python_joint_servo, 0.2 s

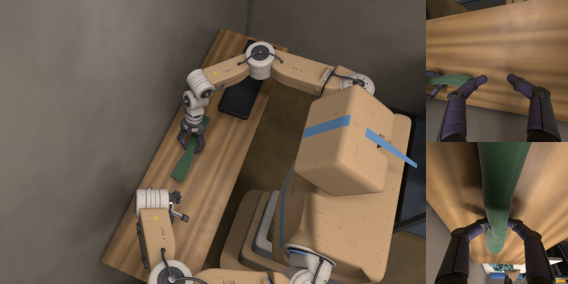R joints 87 12 -97 62 -64 15 -39, 480 -78 17, -1 38 -93, -100 -2 0, 17, tips 0 -15 146, 0 18 147. L joints 108 26 -112 90 -64 25 66, 424 169 91, -7 -24 -97, 1 97 -24, 36, tips 0 27 146, 0 -26 146. Torso joints 495. Base. Camera 198 368 1179, 17 -39 -90, -93 -38 -1
right.servo_j([1.527, 0.209, -1.698, 1.074, -1.117, 0.258, -0.684])
right.gripper.move(0.017)
right.move_thumb(0.000, -0.015, 0.146)
right.move_index(0.000, 0.018, 0.147)
left.servo_j([1.890, 0.447, -1.958, 1.568, -1.112, 0.434, 1.157])
left.gripper.move(0.036)
left.move_thumb(0.000, 0.027, 0.146)
left.move_index(0.000, -0.026, 0.146)
torso.move(0.495)
base.move(0.000, 0.000, 0.000)

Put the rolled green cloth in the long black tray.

right.servo_j([1.526, 0.210, -1.698, 1.077, -1.116, 0.256, -0.683])
right.gripper.move(0.001)
right.move_thumb(0.000, 0.010, 0.133)
right.move_index(0.000, -0.019, 0.127)
left.move_thumb(0.000, 0.027, 0.147)
